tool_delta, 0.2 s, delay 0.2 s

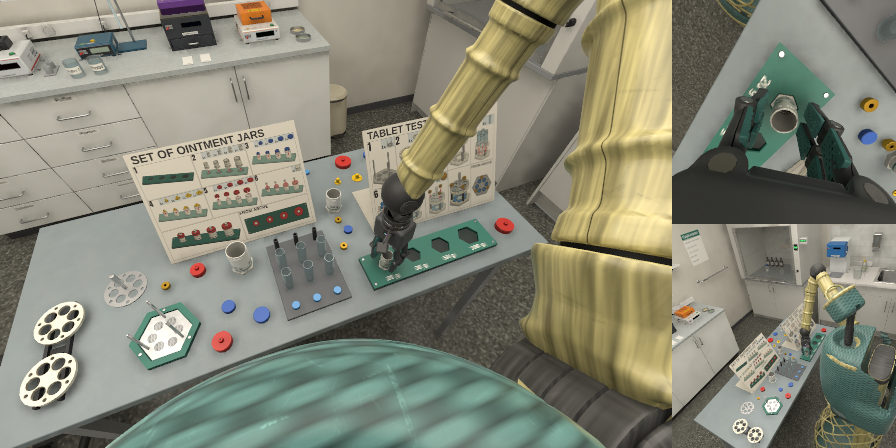R 135 668 429, 0 100 0, -69 0 72, 48. Base. Head -20 51. Camera 1602, 0 78 62, 100 0 0

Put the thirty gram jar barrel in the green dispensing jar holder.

R500500498500500500499 B500500500
